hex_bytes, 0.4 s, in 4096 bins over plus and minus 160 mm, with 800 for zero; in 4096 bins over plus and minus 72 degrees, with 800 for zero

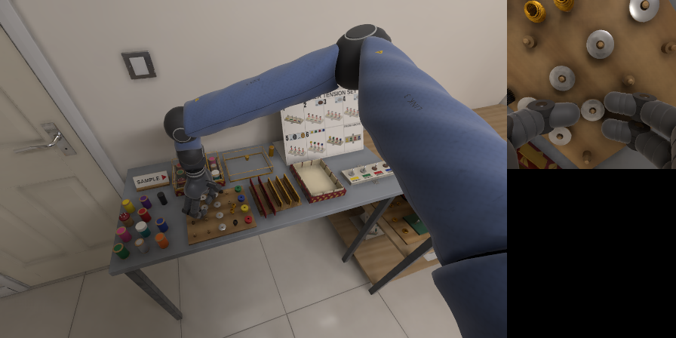R -182 638 466, -1 100 0, -46 0 -89, 23, tips 0 -23 159, 15 22 160, -15 22 160. Base. Head 4 43. Camera 659, 0 69 73, 100 0 0

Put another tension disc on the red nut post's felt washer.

800800800800800800F068008518008007957FF800797802800800800800800
